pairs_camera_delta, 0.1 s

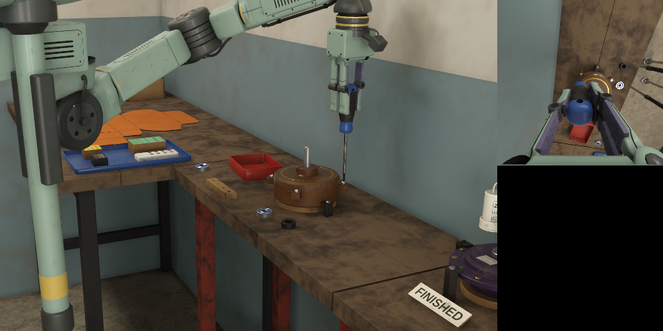R 200 -127 1339, 0 95 31, -81 18 -56, 31. Base. Camera 1282, 0 -96 -28

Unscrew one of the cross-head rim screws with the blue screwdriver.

position x=-1 y=-1 z=-1 rotation rx=+0.0 ry=+27.8 rz=+8.2 grip=-9
